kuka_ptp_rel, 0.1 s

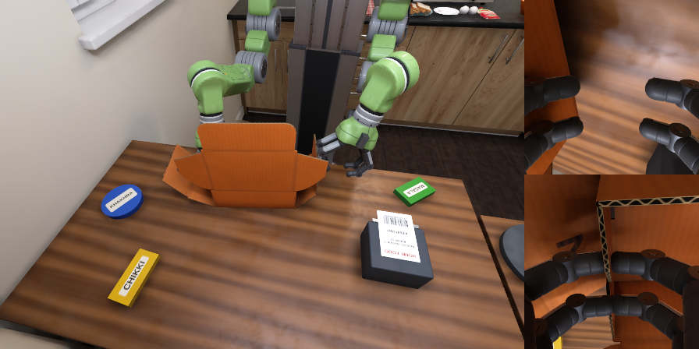R joints -3 -11 61 67 141 122 35, 563 -156 56, 30 8 -95, -28 96 -1, 0, tips 19 -8 130, 18 6 130, -18 5 127, -18 -6 127. L joints 3 -26 67 85 138 144 54, 474 155 92, 25 -23 -94, -24 93 -29, 46, tips 18 31 131, 18 -31 131, -18 -30 131, -18 31 130. Torso joints 688. Base. Camera 945 148 597, -59 -26 -76, -35 93 -4

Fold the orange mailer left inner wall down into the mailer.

R: GRIP(0.1)
L: PTP_REL {A1 -0.92, A2 1.53, A3 -1.97, A4 0.38, A5 2.33, A6 -1.17, A7 2.40}
L: GRIP(46.3)
